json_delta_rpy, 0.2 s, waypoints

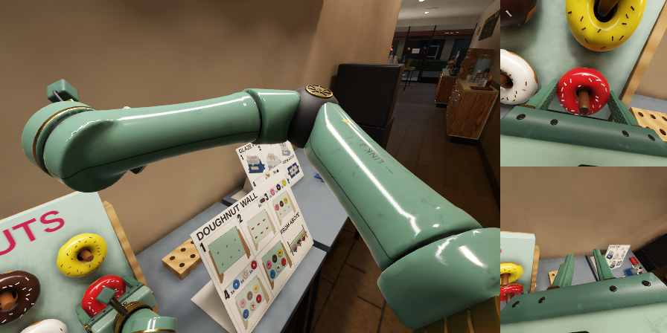R 567 -184 483, 82 -45 -35, -11 -73 67, 36. L 609 -61 136, 95 19 -25, 19 -98 0, 88. Base. Head -43 26. Camera 119 -62 641, 66 -61 -44, -68 -73 0

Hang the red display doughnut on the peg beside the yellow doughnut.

{"right": {"position": {"x": 5.1, "y": -16.0, "z": -16.6}, "rotation": {"roll": 3.0, "pitch": 1.6, "yaw": -5.8}, "grip": 0.42}, "left": {"position": {"x": 0.5, "y": 0.6, "z": -0.6}, "rotation": {"roll": -0.1, "pitch": 0.0, "yaw": 0.0}, "grip": 0.75}, "head": {"pan": 0.1, "tilt": 0.0}}
